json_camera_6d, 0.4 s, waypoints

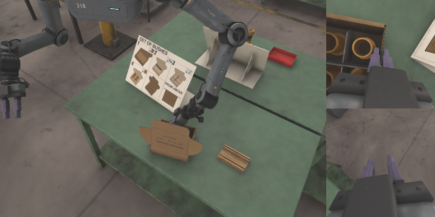R -602 27 955, 7 100 -1, -100 7 -7, 32. L 49 76 1259, -50 41 76, 31 -74 60, 10. Base. Camera 1093, 1 -63 -78
{"right": {"position": [-0.602, 0.027, 0.955], "rotation": [0.065, -0.017, -0.998, -0.995, 0.070, -0.066], "gripper": 0.032}, "left": {"position": [0.049, 0.076, 1.259], "rotation": [-0.806, -0.541, -0.243, 0.314, -0.736, 0.600], "gripper": 0.010}, "base": [0.000, 0.000, 0.000]}

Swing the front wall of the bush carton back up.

{"right": {"position": [-0.602, 0.027, 0.955], "rotation": [0.065, -0.017, -0.998, -0.995, 0.070, -0.066], "gripper": 0.032}, "left": {"position": [0.045, 0.074, 1.260], "rotation": [-0.812, -0.525, -0.254, 0.292, -0.743, 0.603], "gripper": 0.000}, "base": [0.000, 0.000, 0.000]}
